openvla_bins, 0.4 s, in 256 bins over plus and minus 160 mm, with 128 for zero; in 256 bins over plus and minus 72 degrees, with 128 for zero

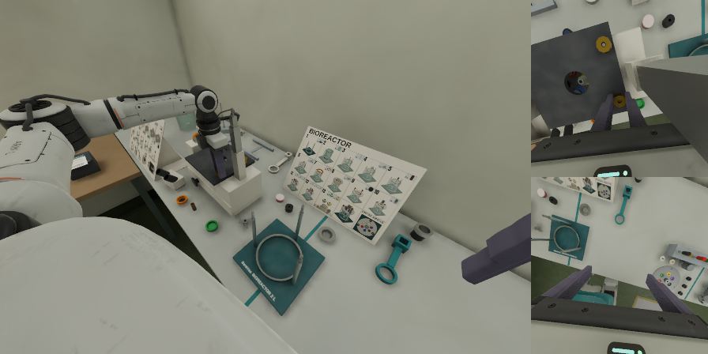R 287 128 164, 0 74 67, 81 40 -44, 128. L -168 -18 653, 0 75 67, 62 52 -59, 27. Base. Head 36 42. Camera 1365, 0 -74 -67

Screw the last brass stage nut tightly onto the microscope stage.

128 128 128 128 128 128 255 128 128 128 128 188 182 42 128 128 128 128 128
